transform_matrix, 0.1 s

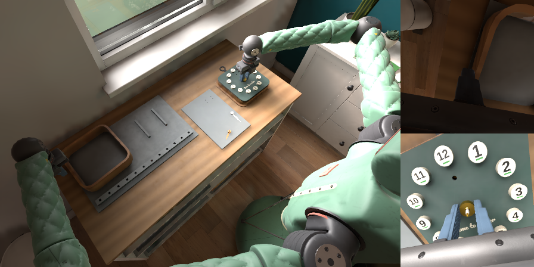R 699 -321 54, 0 0 -100, -22 -97 0, 24. L 894 603 92, 0 0 -100, -3 -100 0, 0. Base. Camera 303 452 968, 32 -36 -88, -73 -69 1
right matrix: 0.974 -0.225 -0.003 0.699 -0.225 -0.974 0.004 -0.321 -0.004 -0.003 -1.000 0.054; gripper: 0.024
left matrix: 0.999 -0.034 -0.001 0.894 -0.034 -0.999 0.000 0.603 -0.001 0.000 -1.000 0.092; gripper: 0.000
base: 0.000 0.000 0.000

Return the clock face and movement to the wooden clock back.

right matrix: 0.974 -0.225 -0.003 0.698 -0.225 -0.974 0.004 -0.321 -0.004 -0.003 -1.000 0.048; gripper: 0.000
left matrix: 0.999 -0.034 -0.002 0.894 -0.034 -0.999 -0.001 0.603 -0.002 0.001 -1.000 0.092
